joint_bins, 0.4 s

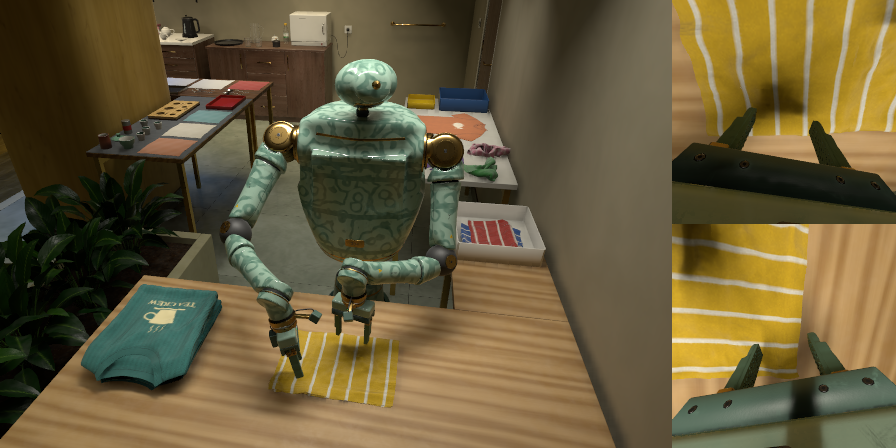R joints 49 22 -59 76 79 -87 -41, 518 -96 871, 13 27 -96, 93 29 21, 64. L joints 30 8 -55 95 70 -129 88, 375 27 859, 4 0 -100, -26 -97 -1, 75. Torso joints 415. Base. Camera 1331 146 1801, -85 -15 -51, -17 99 0

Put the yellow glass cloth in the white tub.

136 115 117 116 126 121 85 162 122 115 126 122 115 128 161 187 128 128 128 128
